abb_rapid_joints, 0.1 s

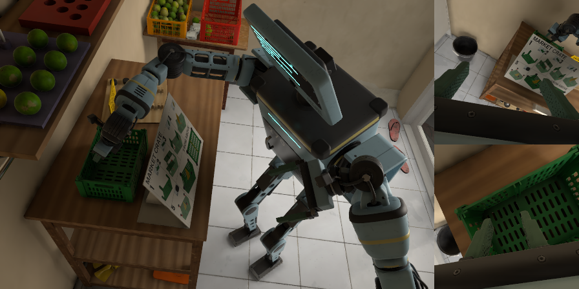R joints 122 35 -109 74 -106 77 93, 664 -336 162, 30 -34 -89, -77 -64 -1, 44. L joints 103 60 -22 141 96 -94 -121, 365 209 443, 66 -45 -61, -42 -88 20, 110. Torso joints 436. Base. Camera 776 458 1145, -40 -50 -77, -85 52 10
T_ROB_R: MoveAbsJ [122.0,35.2,-109.4,73.8,-106.4,77.4,92.6], vmax, fine, tool0;
T_ROB_R: g_MoveTo 43.9;
T_ROB_L: MoveAbsJ [102.9,59.8,-21.8,141.3,95.5,-93.7,-120.6], vmax, fine, tool0;
T_ROB_L: g_MoveTo 110.0;
Set_torso [435.7];
Set_base [0.0,0.0,0.0];

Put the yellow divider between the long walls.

T_ROB_R: MoveAbsJ [122.7,40.9,-109.7,76.6,-107.0,80.5,98.4], vmax, fine, tool0;
T_ROB_L: MoveAbsJ [102.9,59.8,-21.9,141.3,95.6,-93.8,-120.6], vmax, fine, tool0;
Set_base [-0.1,-0.1,0.0];
